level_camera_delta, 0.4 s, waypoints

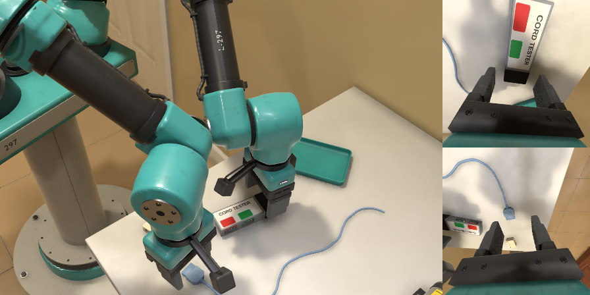R -50 637 365, 6 100 1, -66 5 -75, 52. L 88 685 540, 0 100 -1, -45 1 89, 70. Camera 731, 0 72 69, 100 -1 0

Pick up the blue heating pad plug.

L501531501
